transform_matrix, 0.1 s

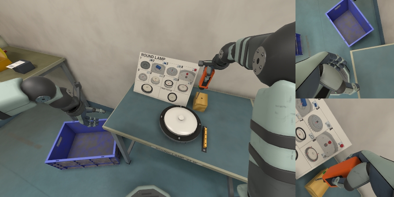R 601 -339 1097, 0 0 -100, 96 -29 1, 35, tips 14 15 104, 18 63 105, 3 62 105, -11 62 102. L 458 202 1001, 28 -71 -65, 10 -65 75, 56, tips 13 -5 104, 17 -74 105, 3 -74 105, -11 -74 102. Base. Camera 135 -6 1455, 68 -4 -73, -7 -100 0
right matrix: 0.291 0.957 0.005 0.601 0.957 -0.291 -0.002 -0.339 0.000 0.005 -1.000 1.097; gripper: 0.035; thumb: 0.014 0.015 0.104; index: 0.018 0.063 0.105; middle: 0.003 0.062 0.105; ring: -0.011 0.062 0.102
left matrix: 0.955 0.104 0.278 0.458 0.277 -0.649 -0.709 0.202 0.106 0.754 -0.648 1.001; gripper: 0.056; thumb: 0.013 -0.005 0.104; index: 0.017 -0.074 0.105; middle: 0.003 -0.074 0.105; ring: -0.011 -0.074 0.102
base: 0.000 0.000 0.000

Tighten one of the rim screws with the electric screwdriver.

right matrix: 0.146 0.989 0.004 0.587 0.989 -0.146 0.000 -0.288 0.001 0.004 -1.000 1.098; gripper: 0.020; thumb: 0.017 0.058 0.084; index: 0.017 0.036 0.096; middle: 0.004 0.049 0.100; ring: -0.010 0.055 0.101
left matrix: 0.955 0.104 0.278 0.457 0.277 -0.649 -0.709 0.204 0.107 0.754 -0.648 1.001; index: 0.018 -0.074 0.105; middle: 0.003 -0.073 0.105; ring: -0.010 -0.074 0.102
